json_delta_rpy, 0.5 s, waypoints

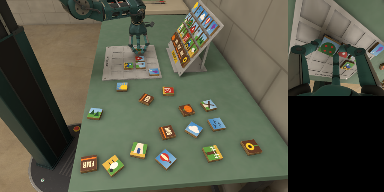R 345 392 860, 11 -12 -99, 34 -93 15, 41, tips 0 -52 154, 15 9 151, -15 9 151. Base. Camera 603 -464 1378, -19 70 -69, 96 27 1

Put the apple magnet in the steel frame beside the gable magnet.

{"arm": {"position": {"x": -0.1, "y": 0.0, "z": -10.8}, "rotation": {"roll": 1.2, "pitch": 0.5, "yaw": 0.0}, "grip": 0.18, "thumb": {"thumb_x": 0.0, "thumb_y": 4.8, "thumb_z": -0.2}, "index": {"index_x": -0.7, "index_y": -0.2, "index_z": -0.2}, "middle": {"middle_x": 0.7, "middle_y": -0.2, "middle_z": -0.2}}}
